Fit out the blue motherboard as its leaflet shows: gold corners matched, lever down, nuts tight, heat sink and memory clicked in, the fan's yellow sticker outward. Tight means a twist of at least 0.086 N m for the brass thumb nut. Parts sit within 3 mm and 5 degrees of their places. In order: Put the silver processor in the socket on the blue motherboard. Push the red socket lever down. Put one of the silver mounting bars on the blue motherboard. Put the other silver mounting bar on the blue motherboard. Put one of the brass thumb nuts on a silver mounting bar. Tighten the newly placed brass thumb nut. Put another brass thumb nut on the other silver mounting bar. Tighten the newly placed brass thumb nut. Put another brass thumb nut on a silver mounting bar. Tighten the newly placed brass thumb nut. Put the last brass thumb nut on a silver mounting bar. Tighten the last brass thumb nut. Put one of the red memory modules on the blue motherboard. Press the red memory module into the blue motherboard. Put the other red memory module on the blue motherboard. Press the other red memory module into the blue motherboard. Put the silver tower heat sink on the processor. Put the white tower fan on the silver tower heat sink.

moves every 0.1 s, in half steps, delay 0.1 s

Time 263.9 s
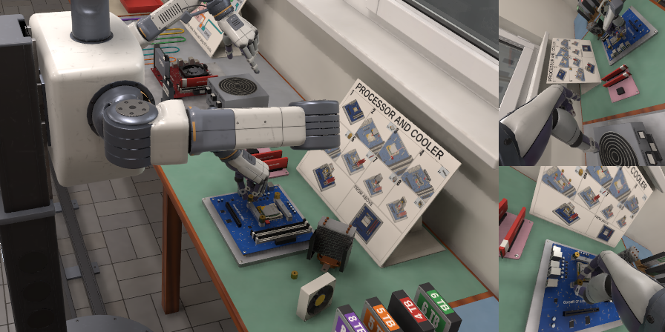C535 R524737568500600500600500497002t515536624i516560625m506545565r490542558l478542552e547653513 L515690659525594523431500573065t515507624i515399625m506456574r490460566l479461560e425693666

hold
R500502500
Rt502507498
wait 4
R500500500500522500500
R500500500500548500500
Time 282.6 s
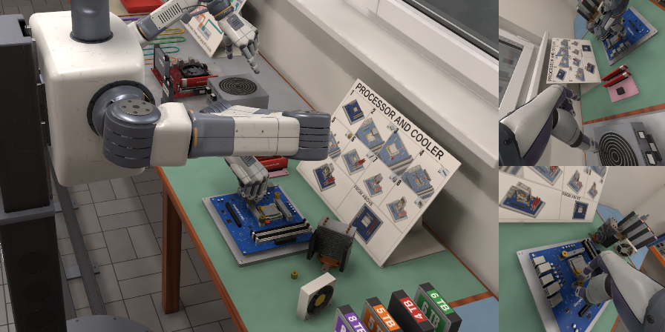C535 R524739568500600500571500430002t514535624i516559626m506544565r490541558l478541552e543659522 L515690659525594524431500573065t515507624i515399625m506456574r490460566l479461560e424693667

R500498500500604500500e491498522
R500500500500604500500
R500500500500604500500
R500500500500602500500
R500500500500604500500
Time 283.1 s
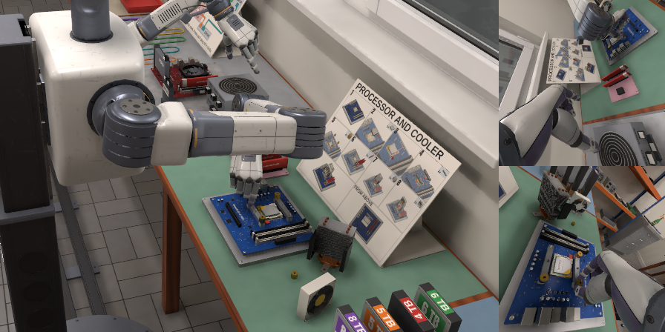C535 R524738568500600499485499401002t515535624i516560626m506545565r490542558l478541552e543664522 L515690659525594523431500573065t515507624i515399625m506456574r490460566l479461560e424692667

R500500500500606500500
R500500500502604499500
R500500502502602499500t502506499i501493498r500501500
R500498502500602500500t501504499i500495498m500499501l501500501
R500500500500604500500m500499502r500500502
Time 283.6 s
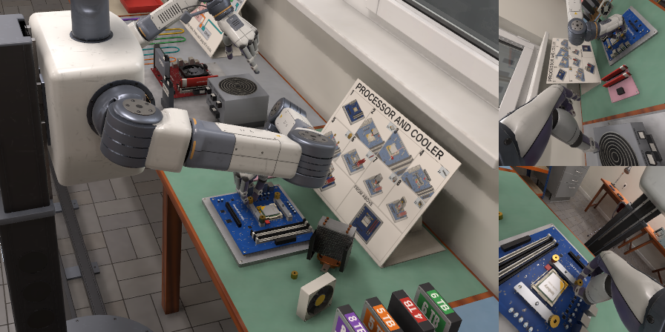C535 R524738568500600499407500463003t516534624i516560626m506544565r490542558l479541553e546670506 L515690659525594523431500573065t515507624i515399625m506456574r490460566l479461560e424693666

R500500500500604498500m500499502l501499502
R500500500502606499500m500500502
R500500500502602500500
R500500498502602500500
R500500500500604500500
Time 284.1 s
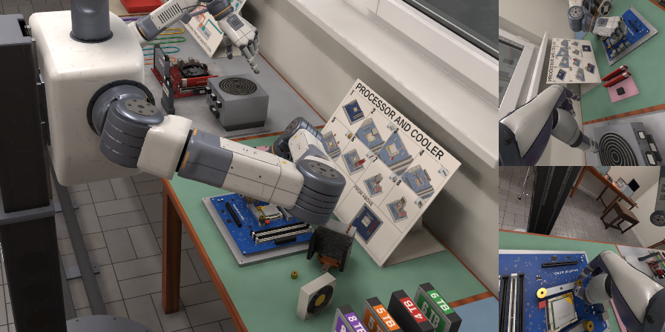C535 R524739568501600499412501547003t516534624i516559625m506544567r490542560l479540554e547671482 L515690659525594523431500573065t515507624i515399625m506456574r490460566l479461560e424693666

R500500500500596498500t501506499i501494499r500500501
R500498500502580499500
R500498500502554500500t502507498i501493498m500500499r500500499l500501499
Ri501494498
R500500500500506500500t501505499i500496499
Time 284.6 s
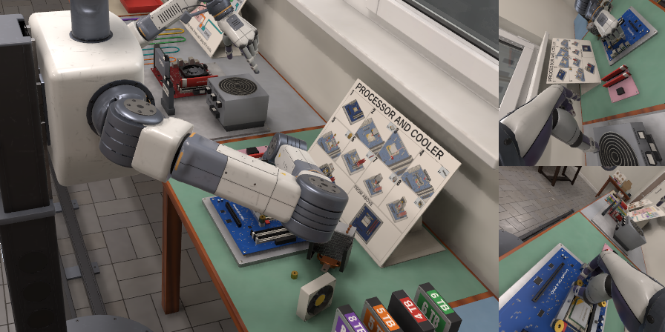C535 R524738568500600499453501588002t515534625i516559625m507544567r490542559l479541554e546668471 L515690659525594523431500573065t515507624i515399625m506456574r490460566l479461560e424693667

Rr499500500l500500501
Rm500500501
Rt501503499i501497499
Rt501500500i500499500m500501500r501500500l500500499
Rt500498500i500502500m500500499
Rt500496500i499504500
Rt500494499i499507499m500499501r500500501l501500501
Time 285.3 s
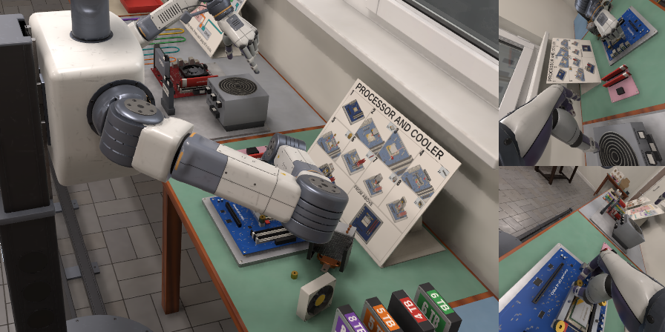C535 R524738568501600499453501588006t515532625i516561626m507544566r491542559l478541553e546668470 L515690659525594523431500573065t515507624i515399625m506456574r490460566l479461560e424692667

Ri499505500m500500502r500498503l500500502
Rt500498500i500503500m500501504r500498503l500500503
Rm500501504r500498503l500500503
R500500500500490500500r499500502
R500500500500466500500m499500502r499500502l500500502
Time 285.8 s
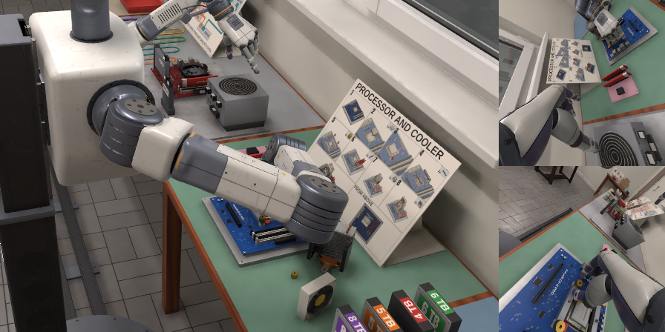C535 R524738568501600499452501588013t515527625i515566626m507545571r491539563l478541557e546668471 L515690659525594523431500573065t515507624i515399625m506456574r490460566l479461560e424692667

R500500500500438500500m499500502r500500502
R500502502500412502500m500500502r500500502l500499501
R500500502500398502500
R500500502500392502500m500499501r500501501
R500498500500390500500m500499501l501499501
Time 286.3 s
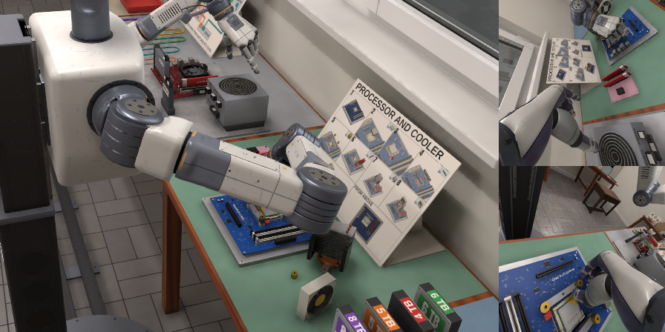C535 R524738568500600500407500537013t515528625i515566626m506545573r490540566l478540559e547671487 L515690659525594524431500573065t515507624i515399625m506456574r490460566l479461560e424692667

R500500500498388500500
R500500500498388500500
R501500502498390500500
R502500500498388500500
R500500500499390498500
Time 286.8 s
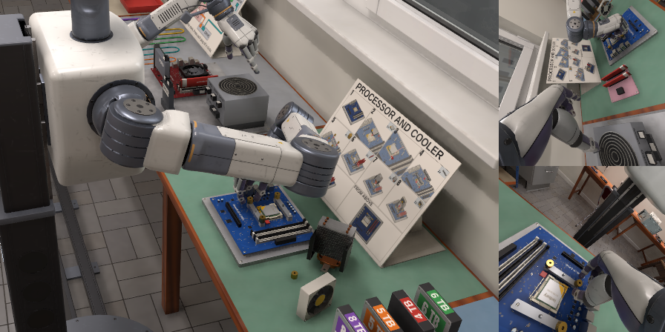C535 R524738569500600500419500441012t515528625i515566626m506544574r490540566l479539559e545669511 L515690659525594524431500573065t515507624i515399625m506456574r490460566l479461560e424692667

R502500500499390498500
R502500500499388498500e488456559
R502500500499390498500e490444551
R500500498498390500500
R500500500500390500500
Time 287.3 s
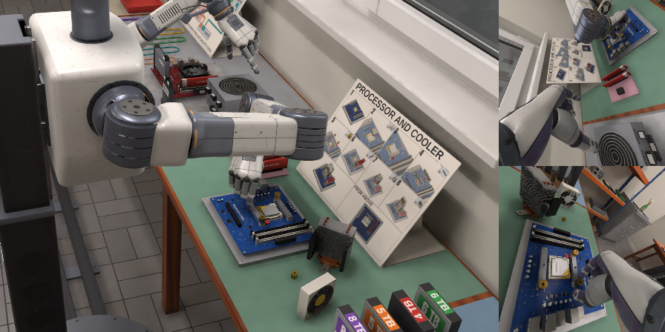C535 R524738569500600500506500400012t515528625i515566626m506544574r490540566l479539559e542659525 L515690659525594523431500573065t515507624i515399625m506456574r490460566l479461560e424692667

R500500500500390500500
R500500500500390500500
R500500500500390500500e507462487
R500500500500392500500e512468474
R500500498500392500500e522500441 Le500500500
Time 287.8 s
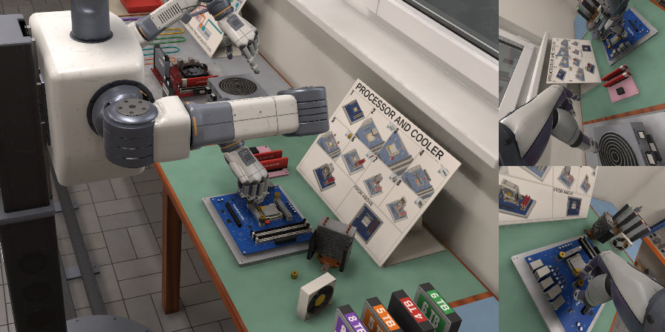C535 R524738569500600500588500452012t515528625i515566626m506544574r490540566l479539559e544649523 L515690659525594523431500573065t515507624i515399625m506456574r490460566l479461560e424693667

R500500498500392500500e530532408
R500500498500392500500e527514404
R500500500500398500500
R500498500500420500500
R500500500502440500500
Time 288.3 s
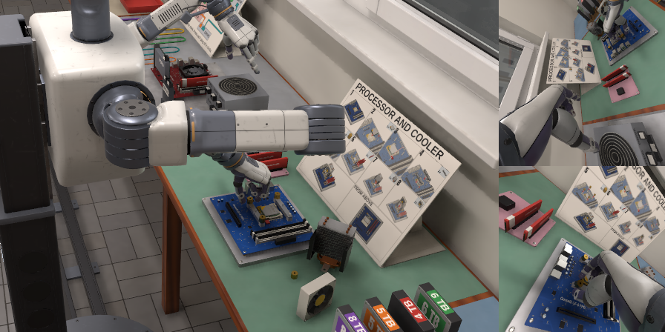C535 R524738568501600499590500544012t515528625i515566626m506544574r490540566l479539559e549647504 L515690659525594523432500573065t515507624i515399625m506456574r490460566l479461560e424693667

R502500500501454502500e504484456
R502500499500470502500e505496462
R502500499500486500500
hold
hold
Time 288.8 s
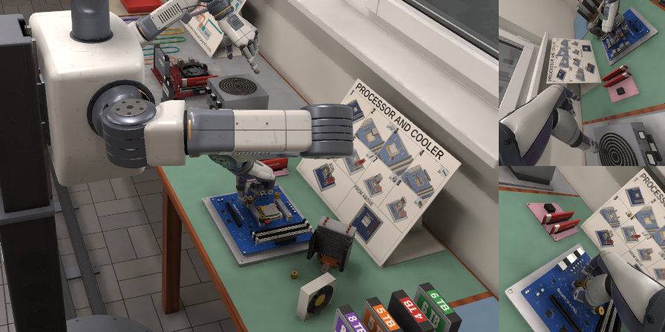C535 R524738568501600499573500568012t515528625i515566626m506544574r490540566l479539559e550645497 L515690659525594523431500573065t515507624i515399625m506456574r490460566l479461560e424693666

R500500500
hold
hold
hold
hold
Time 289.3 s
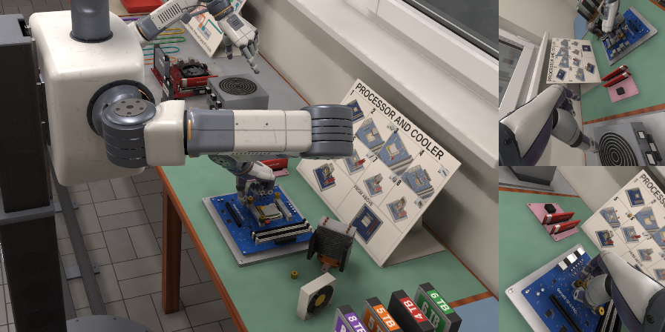C535 R524738568501600499573500568012t515528625i515566626m506544574r490540566l479539559e550645497 L515690659525594523431500573065t515507624i515399625m506456574r490460566l479461560e424693666

Rt500506500i500494500
hold
Rt500506500i500494500
Rt500506500i501494500
Rt500501500
Rt500505498i501495498r500500499
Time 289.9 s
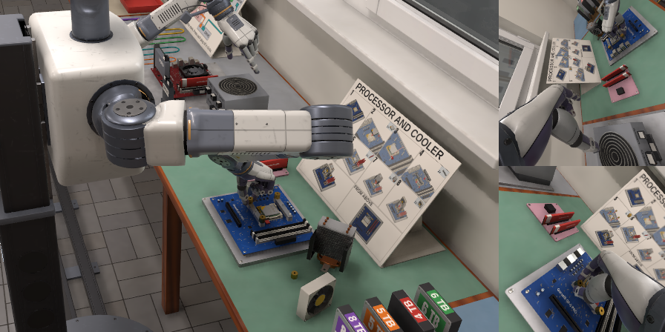C535 R524738568501600499573500568004t515533625i516560627m506544574r490540566l479539559e550645497 L515690659525594523431500573065t515507624i515399625m506456574r490460566l479461560e424693666

Rt500509497i501492497m500500497r500500497l500500498
hold
R500500500500510500500t500510497i501491497m500500497r500500497l501500497
R500500500500532500500m500500497r500500497
R500500500500558500500t501509498m500500497r500500497l501500498
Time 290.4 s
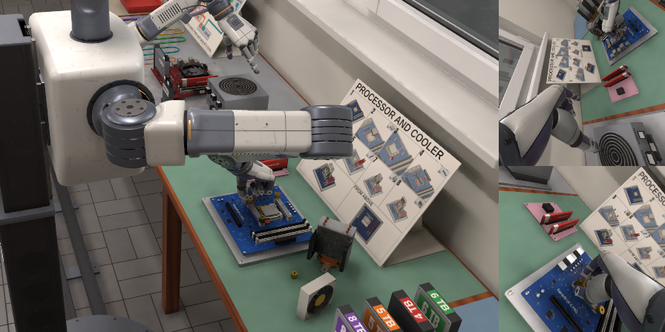C535 R524738568500600499580500561002t515534625i516559626m506544570r490540562l479539556e550647498 L515690659525594523431500573065t515507624i515399625m506456574r490460566l479461560e424693666

R500500500500584500500m500500497r500500497l500500498
R500500500500598500500
R500500500500604498500i501492498m500500497r500501498l500501498
R500500500499604498500
R500500500498604500500e480524561
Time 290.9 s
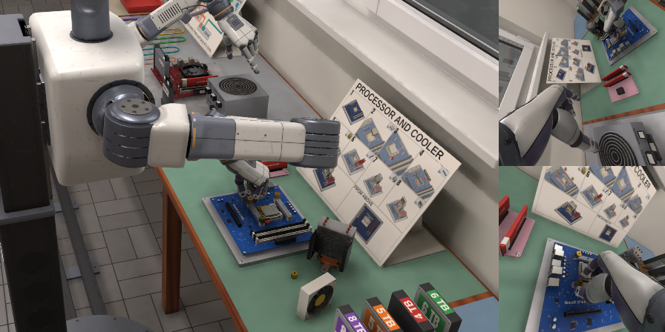C535 R524738568500600500598500480002t514534625i516558626m507544566r491541559l479540553e546662512 L515690659525594523431500573065t515507624i515399625m506456574r490460566l479461560e424692667

R500500500498604500500t503509497m500501498r499501499l500501499e481488565
R500500500500604498500e484462560
R500500500500604498500e486480542
R500500500500606500500e490490526
R500500500500604502500e496506507
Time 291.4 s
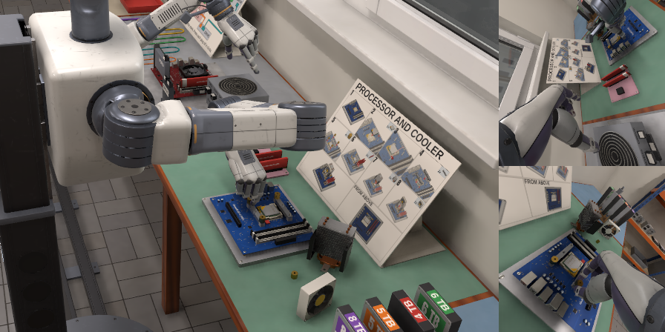C535 R524738568501600499540499408003t514534624i516559626m507545564r490541558l478541553e542658525 L515690659525594523431500573065t515507624i515399625m506456574r490460566l479461560e424692667

R500500500500604500500
R500500500502606500500
R500500500502604500500
R500500500500602500500
R500500500500604500500
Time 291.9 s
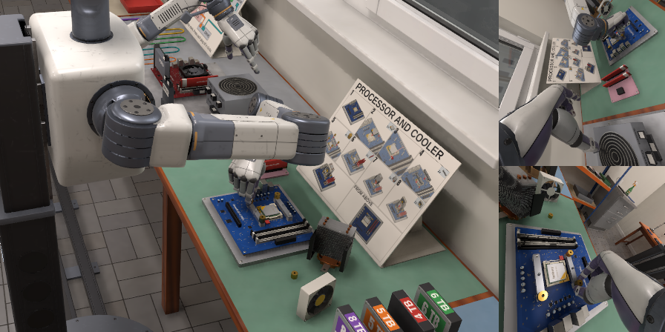C535 R524738568500600499441499420003t515534624i516559626m507545564r490541558l478541553e544665518 L515690659525594523431500573065t515507624i515399625m506456574r490460566l479461560e425693667

R502500500502604500500
R500500500502602499500
R500498500500604498500
R500500500500602500500
R500500500502602500500
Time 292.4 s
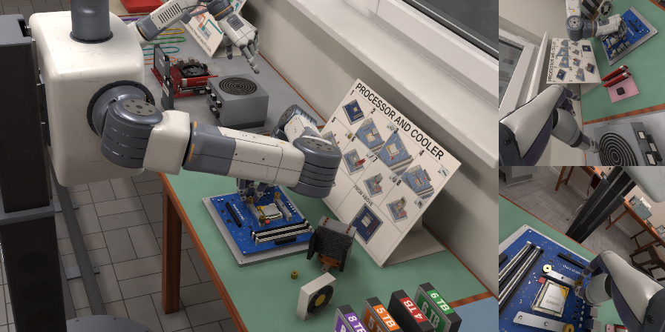C535 R524739568500600499400500501003t515534624i516559626m507545564r490541558l478541553e548669497 L515690659525594523431500573065t515507624i515399625m506456574r490460566l479461560e424693667

R500498500502604499500
R500500498502606499500
R500500498500604498500
R500500500500594500500
R500500500502578500500
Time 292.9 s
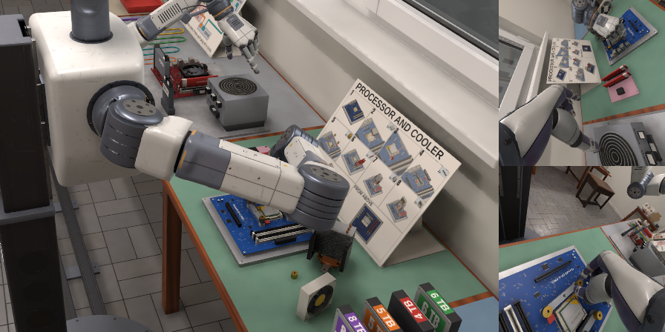C535 R524738568500600499434501575003t515534624i516559626m507545564r490541558l478541553e547667475 L515690659525594523431500573065t515507624i515399625m506456574r490460566l479461560e424693667

R500500500502552499500t503509498r500501499
R500498500500526498500
R500498500500508500500
hold
hold
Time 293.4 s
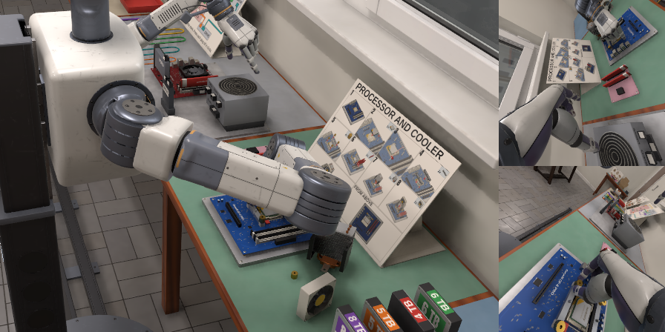C535 R524738568500600500454501589003t515534625i516559626m507545564r490542557l478541552e547665471 L515690659525594523431500573065t515507624i515399625m506456574r490460566l479461560e425693667

Rt501505499i500495499
R500500500t500501500i500499500
Rt500498500i500502500
Rt500496500i499504500
Rt500493499i499508499m500500502r500499502l500499501
Rt500495499i499506499r500498503l501498503
Rm500498505r500497504l501498503
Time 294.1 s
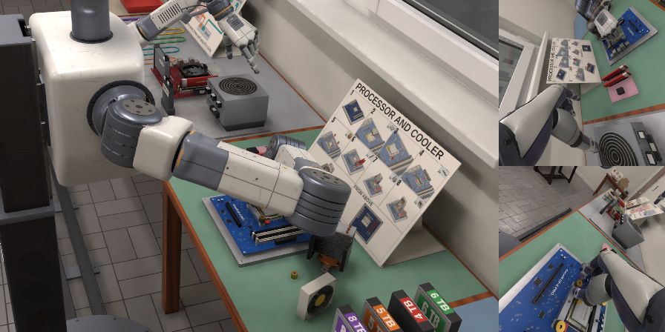C535 R524738568500600500453501589013t515527624i515566625m507545566r490540560l479539554e547665471 L515690659525594523431500573065t515507624i515399625m506456574r490460566l479461560e424693667

Ri500501500m500499504r500499505l500499505
R500500500500488500500t500501500i500499500r500500504l500500503
R500500500500466500500m500500502r500501503l500500503
R500500500500440500500m499500502r500500502
R500500500500416500500r500500502
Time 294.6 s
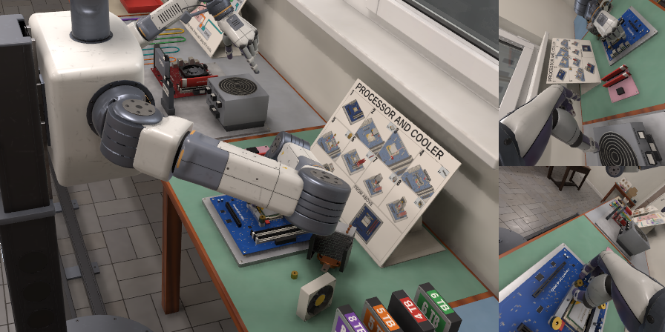C535 R524738568501600499435501576012t515528624i515566625m507543570r490540565l479539559e547666474 L515690659525594523431500573065t515507624i515399625m506456574r490460566l479461560e425693667

R500500502500398502500m500500502
R500500502500392502500m500500502
R500500502500390502500m500500502
R500500500498390500500m500500502
R500500500498390500500
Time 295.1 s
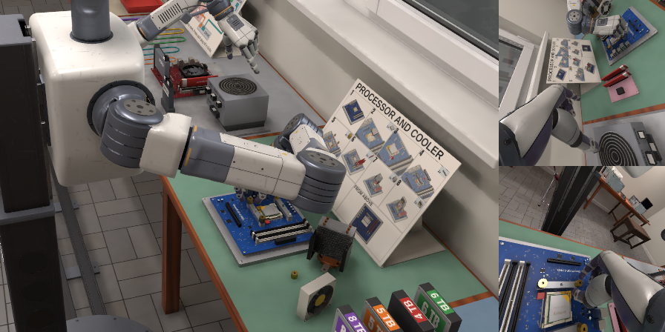C535 R524738568500600500402500480012t515528624i515566625m506543573r490540566l479539559e548669497 L515690659525594524431500573065t515507624i515399625m506456574r490460566l479461560e425693667

R500500500498388500500
R502500500499390498500
R502500500499388498500
R502500500499388498500
R500500500499388498500
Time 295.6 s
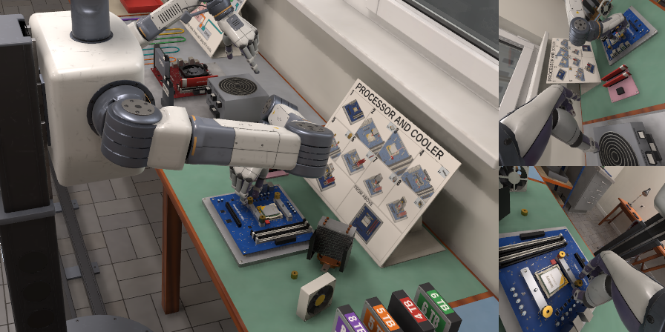C535 R524738568500600500455500411012t515528624i515566625m506543574r490540566l479539559e544665518 L515690659525594523431500573065t515507624i515399625m506456574r490460566l479461560e425693667

R500500500499390498500
R502500500498388500500
R502500500500390500500
R500500500500390500500
R500500500500390500500
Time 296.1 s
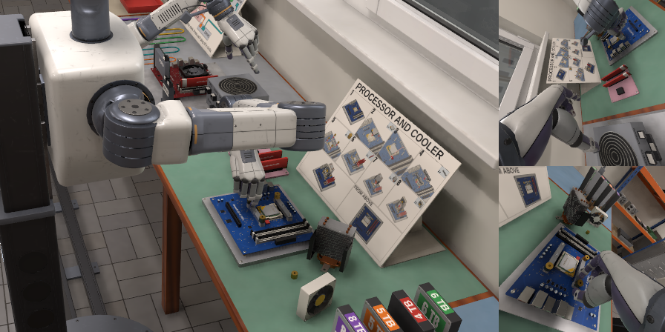C535 R524738568500600500552500415012t515528624i515566625m506543574r490540566l479539559e543657525 L515690659525594523431500573065t515507624i515399625m506456574r490460566l479461560e425693667

R500500500500392500500
R500500500500390500500
R500500498500392500500e520484451 Le500500500
R499500498500390500500e528518416
R500500498500392500500e527504412
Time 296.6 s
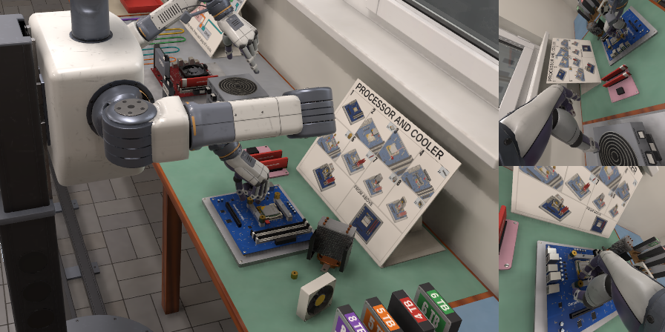C535 R524738568500600499600500497012t515528624i515566625m506543574r490540566l479539559e547651515 L515690660525594523431500573065t515507624i515399625m506456574r490460566l479461560e424693667

R502500500500398500500
R500498500500418500500
R498498500500436500500
R500500500501454502500
R502502499501470502500e504496464
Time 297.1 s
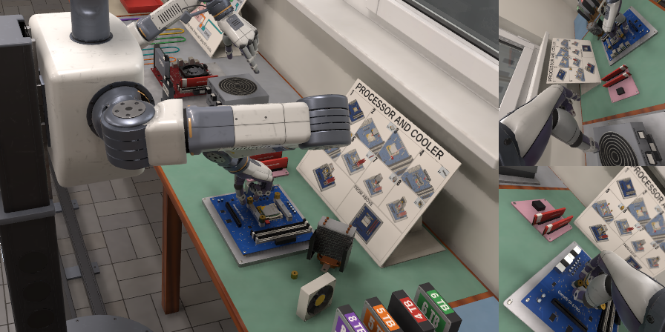C535 R524738568501600499578500563012t515528624i515566625m506543574r490540566l479539559e549643501 L515690659525594523431500573065t515507624i515399625m506456574r490460566l479461560e425693667

R502500500502484500500
hold
hold
hold
hold
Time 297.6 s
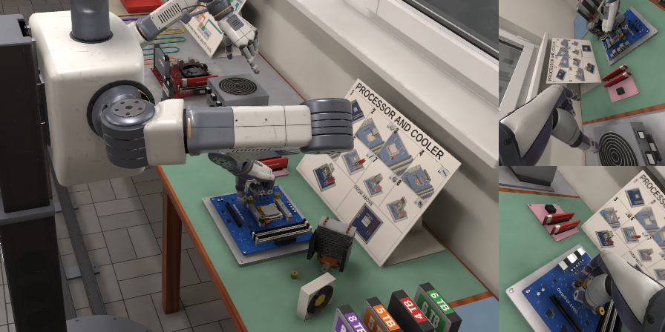C535 R524738568501600500573500568012t515528624i515566625m506543574r490540566l479539559e550643498 L515690659525594523431500573065t515507624i515399625m506456574r490460566l479461560e424693667

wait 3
Rt500504500i501495500
hold
Rt500504500i501495500
Rt500504500i500495500
Rt500504500i500495500
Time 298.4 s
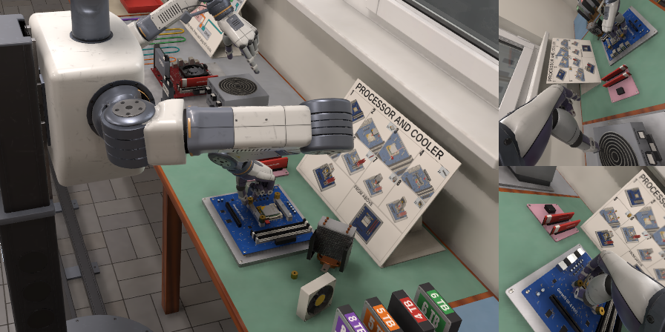C535 R524738568501600500573500568005t515532624i516561626m506543574r490540566l479539559e550643498 L515690659525594523431500573065t515507624i515399625m506456574r490460566l479461560e424693667

Rt500502500i499500500
Rt500503499i501495498r500500499
Rt500506498i501492497m500500497r500500497l501501498
R500500498500508500500
R500500498500530500500t500507498i501492498m500500497r500500497l501500497
R500500500500556500500m500500497r500500497l500500498
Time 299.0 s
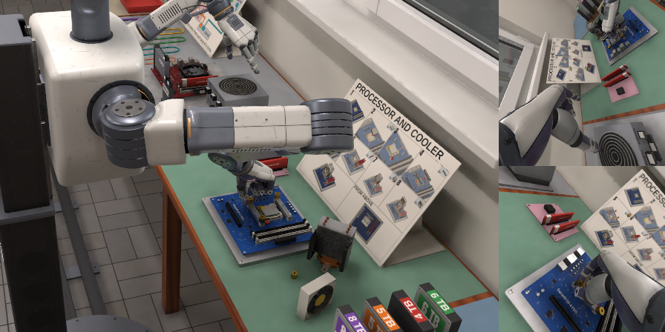C535 R524738568501600500576500565003t515533624i516559625m507543571r490540564l479540557e550645499 L515690659525594523431500573065t515507624i515399625m506456574r490460566l479461560e424693667

R500500500500582500500t500506498i501493498m500500497r500500497l500500498
R500500500498598500500t501504499i501496499m500500497l500501498
R500500500498602500500r500501498
R500500500498604500500
R498500500500604498500t502505499i500495499r500501500e480542551
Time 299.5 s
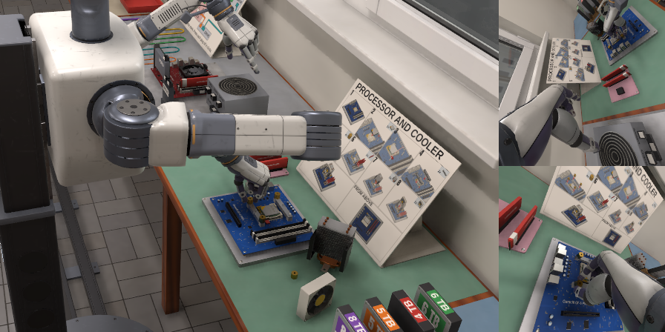C535 R525738568500600500598500481003t514533624i516558626m507544568r490541560l479540554e546660513 L515690659525594523431500573065t515507624i515399625m506456574r490460566l479461560e425693667

R498502500500604498500t502506498i500495498r500501500e480504559
R500500502498602500500t502507498i501493498m500501499r500501499e483478556
R500500502498604500500t502508498m500501498l500501499e486478544
R500500500500604500500r499501498e490496524
R500500500502604500500m500500498l500501499
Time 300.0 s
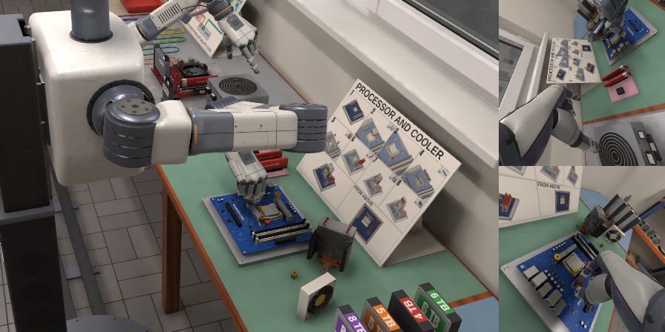C535 R524738568501600499550499414003t514534624i516559626m507545566r490542559l479541554e542659525 L515690659525594523431500573065t515507624i515399625m506456574r490460566l479461560e424693667

R502500500502606500500t502507498l500500499
R502500500500604500500
R502500500500602500500
R500500500500602500500
R500500498500604498500
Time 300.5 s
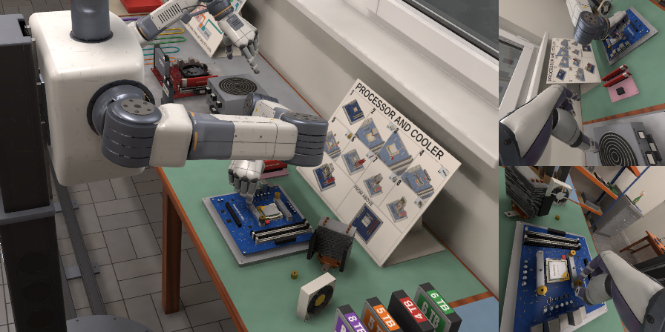C535 R524738568500600499459499409002t514534624i516559626m507544565r490542558l478541552e544666517 L515690659525594523431500573065t515507624i515399625m506456574r490460566l479461560e424693667

R502500499500606498500
R502500500502602500500
R500500500502604499500
R500500498502604499500
R500500498502604499500
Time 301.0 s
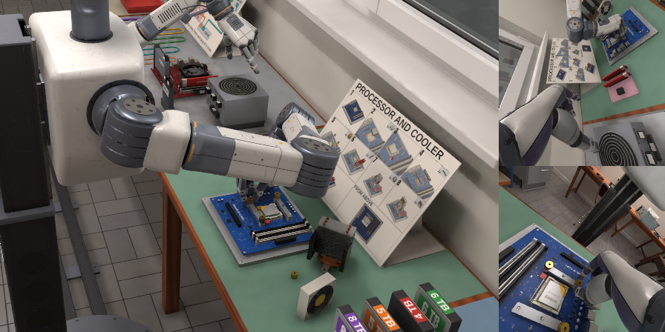C535 R524738568501600499402501481003t514534624i516559626m507544565r490542558l478541552e547671497 L515690659525594523431500573065t515507624i515399625m506456574r490460566l479461560e424693666

R500500498502604500500t503507498
R500500498500604498500
R500500498500604498500
R500500498502598499500
R500500498502578499500
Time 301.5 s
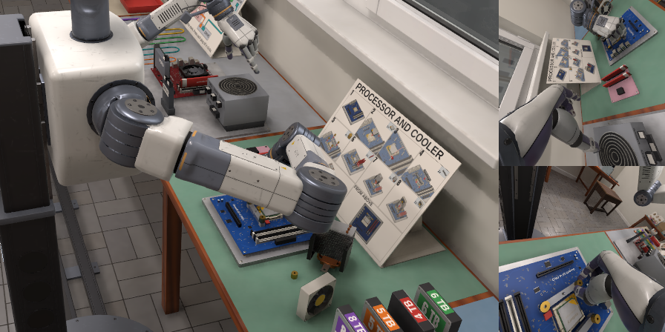C535 R524738568500600498427501569002t515534624i516559626m507544565r490542558l478541552e546670474 L515690659525594523431500573065t515507624i515399625m506456574r490460566l479461560e424693666

R499500498502554499500
R498500500502526499500
hold
R498500500500500498500t503504499i500494498
Rt502503499i500495498m500500501r500500501l501500501
